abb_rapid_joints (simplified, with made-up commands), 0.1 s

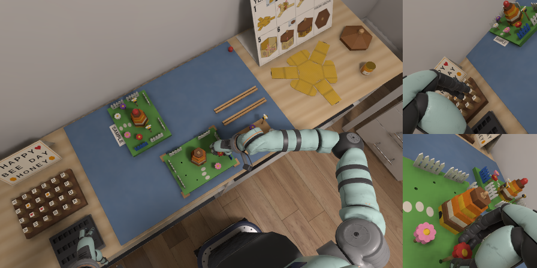R joints 56 55 -54 109 77 -65 37, 498 -122 84, 0 0 -100, 71 71 0, 19, tips 13 22 104, 20 53 105, 6 54 105. L joints 17 122 -12 130 97 -49 65, 418 353 251, 0 0 -100, -100 0 0, 81, tips 13 10 103, 18 -89 104, 3 -89 105. Torso joints 243. Base. Camera 304 80 1098, 27 -17 -95, -52 -85 0
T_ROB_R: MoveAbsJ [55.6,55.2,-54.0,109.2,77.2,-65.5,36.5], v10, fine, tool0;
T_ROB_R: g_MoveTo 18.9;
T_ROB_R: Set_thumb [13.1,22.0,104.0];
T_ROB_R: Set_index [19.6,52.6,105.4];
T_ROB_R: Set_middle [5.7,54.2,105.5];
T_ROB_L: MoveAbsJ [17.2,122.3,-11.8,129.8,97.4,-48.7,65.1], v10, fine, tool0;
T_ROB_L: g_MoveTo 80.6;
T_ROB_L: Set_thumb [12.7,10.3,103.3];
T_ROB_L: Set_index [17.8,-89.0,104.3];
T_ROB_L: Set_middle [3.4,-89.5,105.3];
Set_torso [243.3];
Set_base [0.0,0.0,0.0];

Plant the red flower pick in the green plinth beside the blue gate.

T_ROB_R: MoveAbsJ [55.5,55.2,-54.0,108.8,77.9,-64.9,34.3], v20, fine, tool0;
T_ROB_R: g_MoveTo 3.9;
T_ROB_R: Set_thumb [13.0,26.2,103.1];
T_ROB_R: Set_index [19.3,50.9,105.0];
T_ROB_R: Set_middle [4.8,51.2,104.3];
T_ROB_L: MoveAbsJ [17.1,122.3,-11.7,129.7,97.4,-48.8,65.1], v10, fine, tool0;
